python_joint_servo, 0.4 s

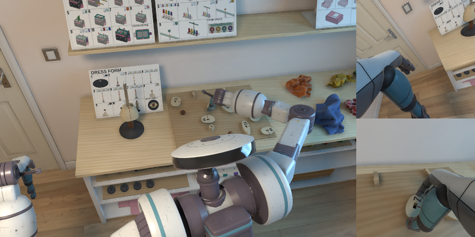R joints 105 59 -91 93 40 -64 107, 860 -429 833, 25 18 -95, 62 -79 1, 41, tips 22 18 153, 21 102 154, 9 55 79. L joints 27 60 46 120 72 -103 7, 503 597 1106, 0 0 -100, -100 0 0, 119, tips 22 14 152, 30 -130 154, 6 -130 154. Torso joints 410. Base. Camera -305 301 2150, 63 -27 -73, -38 -92 1
right.servo_j([1.835, 1.033, -1.592, 1.618, 0.706, -1.110, 1.870])
right.gripper.move(0.041)
right.move_thumb(0.022, 0.018, 0.153)
right.move_index(0.021, 0.102, 0.154)
right.move_middle(0.009, 0.055, 0.079)
left.servo_j([0.475, 1.054, 0.800, 2.091, 1.248, -1.799, 0.129])
left.gripper.move(0.119)
left.move_thumb(0.022, 0.014, 0.152)
left.move_index(0.030, -0.130, 0.154)
left.move_middle(0.006, -0.130, 0.154)
torso.move(0.410)
base.move(0.000, 0.000, 0.000)

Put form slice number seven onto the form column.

right.servo_j([1.827, 1.004, -1.581, 1.613, 0.681, -1.211, 1.970])
right.gripper.move(0.025)
right.move_thumb(0.022, 0.032, 0.151)
right.move_index(0.023, 0.087, 0.153)
left.servo_j([0.475, 1.053, 0.800, 2.091, 1.248, -1.799, 0.129])
